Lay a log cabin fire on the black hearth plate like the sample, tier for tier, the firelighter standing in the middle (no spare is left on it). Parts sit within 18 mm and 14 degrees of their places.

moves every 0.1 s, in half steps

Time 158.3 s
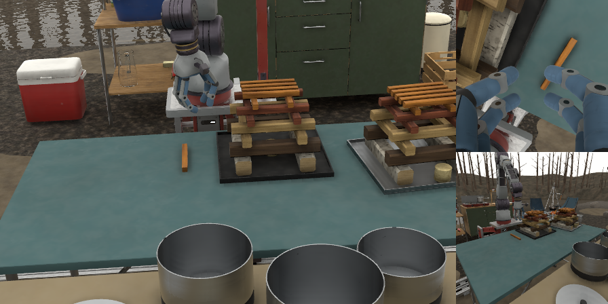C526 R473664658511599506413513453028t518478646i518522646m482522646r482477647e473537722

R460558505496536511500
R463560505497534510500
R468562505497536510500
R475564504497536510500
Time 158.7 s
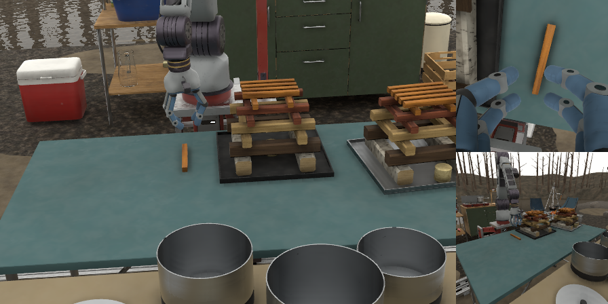C526 R464677658505600501403505477028t518478646i518522646m482522646r482477647e471539714

R483564502498532508500
R488560500499522506500
R493546501500512504500
R497522501
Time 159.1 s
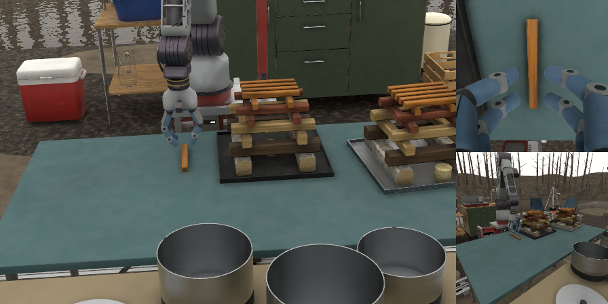C526 R461689659501600500400501495028t518478646i518522646m482522646r482477647e469543703

R500506500499502502500
hold
hold
R501524503
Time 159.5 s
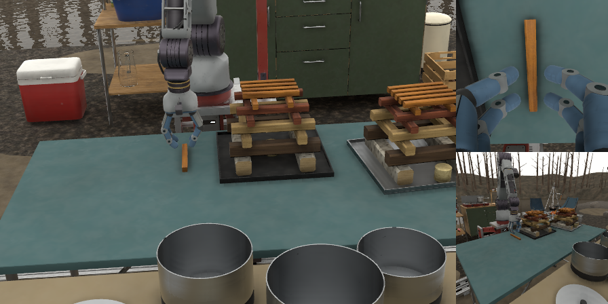C526 R461690659500600500400500496028t518478646i518522646m482522646r482477647e469543702

R501548503
R500552500
R500538500t500501500i500499500m500499500r500502500
R500524500t500504500i500496500m500496500r500505500
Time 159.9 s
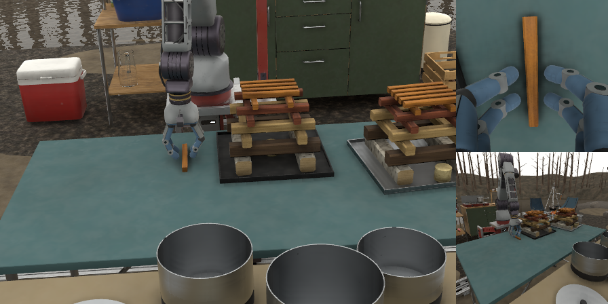C526 R462699659500600500400500496028t518478646i518522646m482522646r482478647e467548692

R500512500t500508500i500492500m500492500r500508500
R500506500t500510500i500490500m500490500r500505500
Rt500504500i500496500m500496500r500505500
Rt500503500i500496500m500496500r500505500
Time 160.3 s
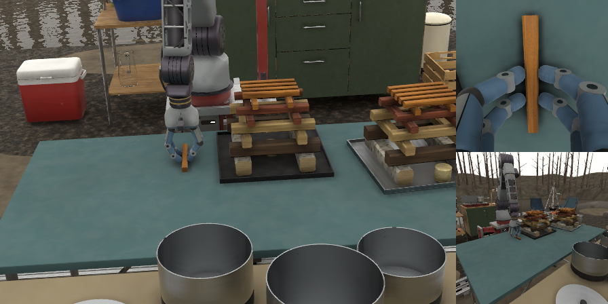C526 R462701659500600500400500496013t518486647i518515647m482515647r482484647e467549690

Rt500503499i500495498m500495498r500506498
Rt500508496i500489495m500489495r500511495
Rt500511495i500484493m500485493r500515493
R500494500
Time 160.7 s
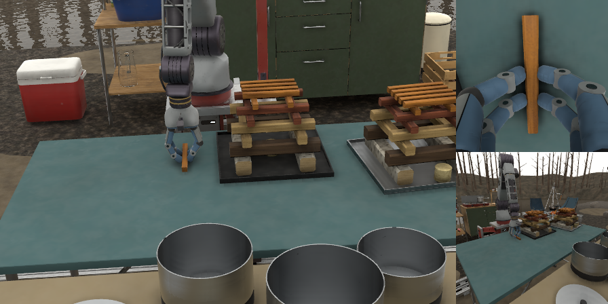C526 R462701659500600500400500496010t518487646i518513646m482513646r482487646e467549690

R500462500t500509496i500486494
R500428500500498500500
R503414499500488496500
R505418498502474492500
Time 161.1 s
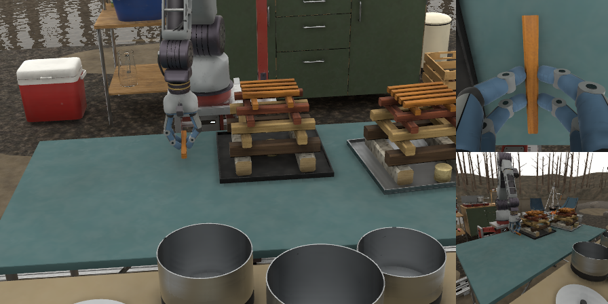C526 R462689659501600500400501492010t518487646i518513646m482513646r482487646e469543703

R511424497502466492500
R516430495502464492500
R522434494503464490500
R527434492504464489500
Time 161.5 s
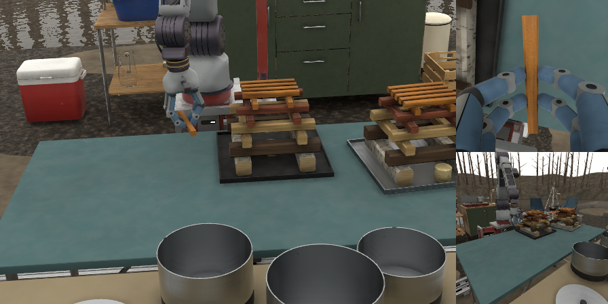C526 R465673658507600502406507467010t518487646i518513646m482513646r482487646e471538717

R534438492505462491500
R540442490505462491500
R544446488507462492500
R547450485507464492500
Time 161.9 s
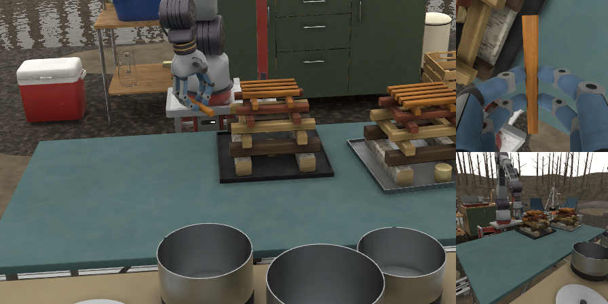C526 R474660656512599509420515442010t518487646i518513646m482513646r482487646e474537722

R553456486507464492500
R556458486508464490500
R559462485509462491500
R562466484508462493500
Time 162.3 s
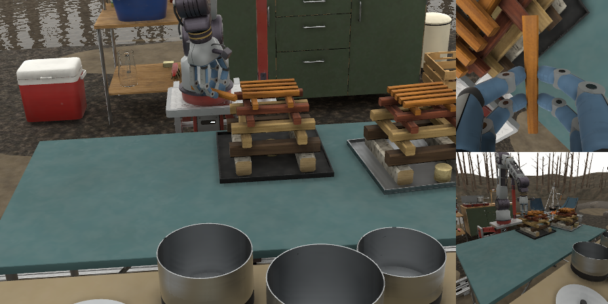C526 R485651653514597518439522424010t518487646i518513646m482513646r482487646e476537721

R564470483508464493500
R564474483508464493500
R567480482509464496500
R569484483509464496500
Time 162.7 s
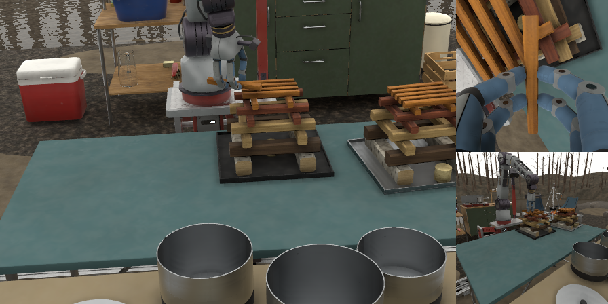C526 R499645650511596527463529412010t518487646i518513646m482513646r482487646e480538714

R570490482509462496500
R570494482509462496500
R570504482511464497500
R566514484510466499500
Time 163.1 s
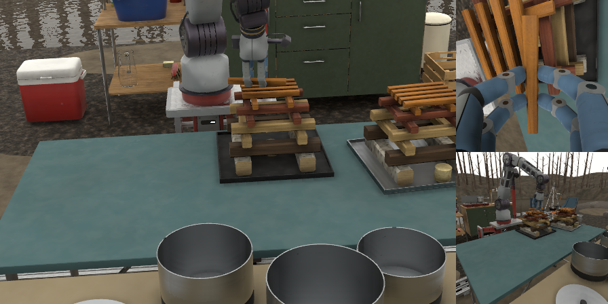C526 R514644646504593536489536407010t518487646i518513646m482513646r482487646e488542704

R552528488507474499500
R534536492504482497500
R516526495
R505508498500498500500
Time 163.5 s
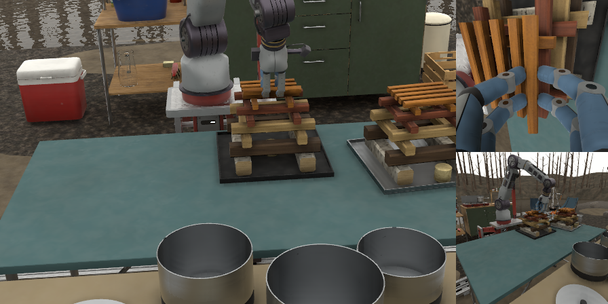C526 R522650645499592540503540408010t518487646i518513646m482513646r482487646e493547697

hold
hold
R500512500
R501526498500498500500t500507497i500489496m500490496r500510496
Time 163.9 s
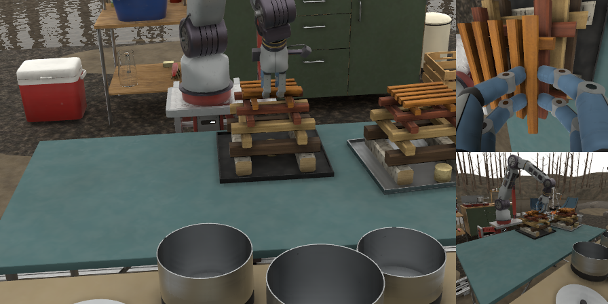C526 R522650645499592540503540408010t518487646i518513646m482513646r482487646e494547697

R501526498t500502499i500496499m500497499r500503499
R500516500t500499500i500501500m500501500r500499500
hold
R500502500t500499500i500501500m500501500r500499500
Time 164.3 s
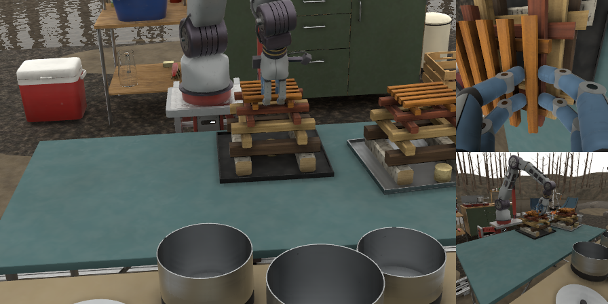C526 R523654644498592540504540408013t518485646i518514646m482515646r482485646e494548695

Ri500501500
Rt500498500i500502500m500502500r500498500
Rt500498500
hold
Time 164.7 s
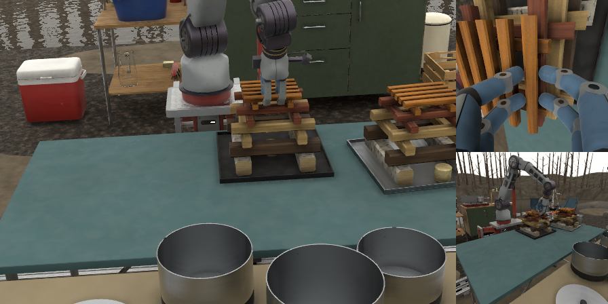C526 R523654644498592540504540408017t518484646i518516646m482516646r482484646e494548695

Rt500499500i500502500m500502500r500498500
Rt500499500
Rt500499500i500502500r500498500
R500494500
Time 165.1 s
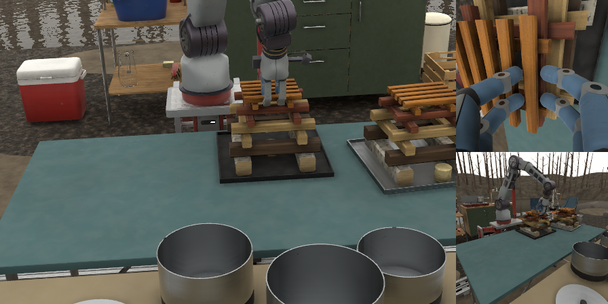C526 R523654644498592540504540408020t518482646i518518646m482518646r482482646e494548695

R500470500496500500500m500501500
R500442500491500500500t500497500i500502500m500503500r500498500
R501430503480500498500t500494500i500506500m500506500r500494500
R500432504471500498500t500491500i500509500m500509500r500491500
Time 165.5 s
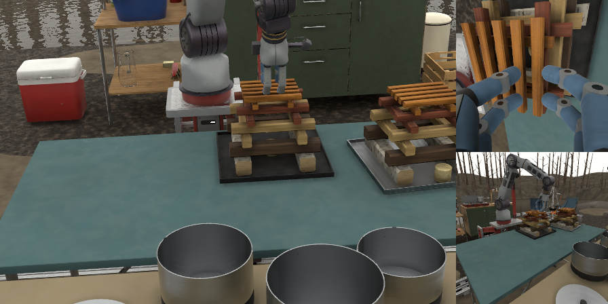C526 R523645644499594533504533406025t518479646i518520646m482520646r482480646e492544703

R499432506464500498500t500489500i500511500m500511500r500489500
R501436503464500498500t500489500i500512500m500512500r500488500
R500440504466500499500t500489500i500512500m500512500r500488500
R501448503470500500500t500489500i500512500m500512500r500488500
